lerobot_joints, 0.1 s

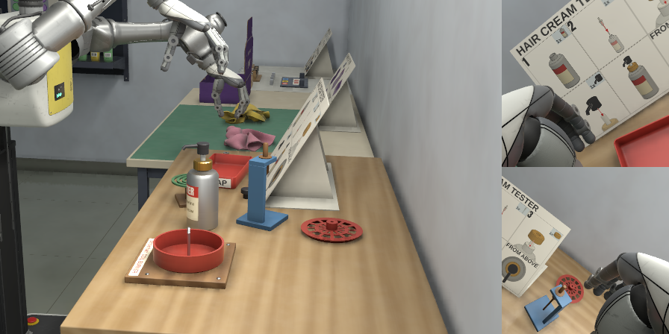R joints 61 85 -20 111 -96 94 -140, 524 -332 362, 0 0 -100, 100 1 0, 104, tips 9 -10 133, 25 112 135, 7 113 135, -11 113 131. L joints 74 58 -59 117 -122 87 -107, 574 130 162, 0 0 -100, -100 0 0, 29, tips 15 -28 134, 25 -73 136, 6 -73 135, -11 -73 131. Torso joints 706. Base. Camera 702 -1806 577, -3 96 -29, 100 4 3
{"right_j1.pos": 60.8, "right_j2.pos": 85.0, "right_j3.pos": -20.1, "right_j4.pos": 111.2, "right_j5.pos": -95.6, "right_j6.pos": 93.8, "right_j7.pos": -140.4, "right_grip.pos": 100, "right_thumb_x.pos": 8.8, "right_thumb_y.pos": -10.0, "right_thumb_z.pos": 133.1, "right_index_x.pos": 24.9, "right_index_y.pos": 112.2, "right_index_z.pos": 134.9, "right_middle_x.pos": 6.5, "right_middle_y.pos": 112.7, "right_middle_z.pos": 135.3, "right_ring_x.pos": -11.4, "right_ring_y.pos": 113.1, "right_ring_z.pos": 131.3, "left_j1.pos": 74.2, "left_j2.pos": 57.6, "left_j3.pos": -58.7, "left_j4.pos": 117.1, "left_j5.pos": -122.3, "left_j6.pos": 86.6, "left_j7.pos": -107.0, "left_grip.pos": 28, "left_thumb_x.pos": 14.8, "left_thumb_y.pos": -27.9, "left_thumb_z.pos": 134.3, "left_index_x.pos": 24.7, "left_index_y.pos": -73.4, "left_index_z.pos": 135.6, "left_middle_x.pos": 6.4, "left_middle_y.pos": -73.0, "left_middle_z.pos": 135.4, "left_ring_x.pos": -11.2, "left_ring_y.pos": -73.4, "left_ring_z.pos": 131.3, "t1.pos": 706.1, "forward.pos": 0.0, "left.pos": 0.0, "turn_left.pos": 0.0}

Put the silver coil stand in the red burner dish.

{"right_j1.pos": 60.8, "right_j2.pos": 85.0, "right_j3.pos": -20.1, "right_j4.pos": 111.2, "right_j5.pos": -95.7, "right_j6.pos": 93.8, "right_j7.pos": -140.4, "right_grip.pos": 100, "right_thumb_x.pos": 8.8, "right_thumb_y.pos": -9.9, "right_thumb_z.pos": 133.1, "right_index_x.pos": 24.9, "right_index_y.pos": 112.2, "right_index_z.pos": 134.9, "right_middle_x.pos": 6.5, "right_middle_y.pos": 112.7, "right_middle_z.pos": 135.4, "right_ring_x.pos": -11.4, "right_ring_y.pos": 113.1, "right_ring_z.pos": 131.4, "left_j1.pos": 70.9, "left_j2.pos": 60.4, "left_j3.pos": -59.3, "left_j4.pos": 118.6, "left_j5.pos": -124.0, "left_j6.pos": 83.7, "left_j7.pos": -107.5, "left_grip.pos": 16, "left_thumb_x.pos": 15.2, "left_thumb_y.pos": -34.9, "left_thumb_z.pos": 132.4, "left_index_x.pos": 24.2, "left_index_y.pos": -69.1, "left_index_z.pos": 134.6, "left_middle_x.pos": 6.4, "left_middle_y.pos": -70.8, "left_middle_z.pos": 134.9, "left_ring_x.pos": -11.2, "left_ring_y.pos": -72.7, "left_ring_z.pos": 131.3, "t1.pos": 706.1, "forward.pos": 0.1, "left.pos": -0.1, "turn_left.pos": 0.0}
